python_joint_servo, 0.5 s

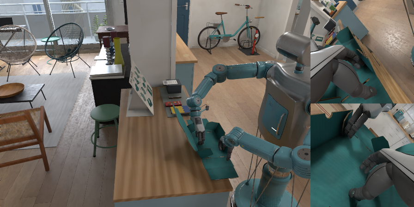R joints 93 16 -109 64 129 -47 -62, 543 -22 877, 1 -1 -100, -2 100 -1, 56, tips 16 12 125, 22 83 125, 4 82 125. L joints 76 46 -85 104 96 -53 -40, 436 115 882, 0 0 -100, -2 100 0, 63, tips 15 -8 124, 21 -86 125, 4 -85 125. Torso joints 297. Base. Camera 876 1012 1737, -7 -86 -50, -100 9 -2
right.servo_j([1.627, 0.286, -1.898, 1.120, 2.250, -0.821, -1.084])
right.gripper.move(0.056)
right.move_thumb(0.016, 0.012, 0.125)
right.move_index(0.022, 0.083, 0.125)
right.move_middle(0.004, 0.082, 0.125)
left.servo_j([1.334, 0.811, -1.481, 1.819, 1.677, -0.925, -0.694])
left.gripper.move(0.063)
left.move_thumb(0.015, -0.008, 0.124)
left.move_index(0.021, -0.086, 0.125)
left.move_middle(0.004, -0.085, 0.125)
torso.move(0.297)
base.move(0.000, 0.000, 0.000)

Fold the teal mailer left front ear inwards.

right.servo_j([1.600, 0.279, -1.905, 1.096, 2.244, -0.818, -1.104])
right.gripper.move(0.060)
right.move_thumb(0.016, 0.009, 0.125)
right.move_index(0.021, 0.084, 0.126)
right.move_middle(0.004, 0.085, 0.126)
left.servo_j([1.305, 0.947, -1.446, 1.870, 1.669, -0.889, -0.817])
left.move_thumb(0.016, -0.008, 0.124)
left.move_index(0.021, -0.086, 0.126)
left.move_middle(0.004, -0.086, 0.125)
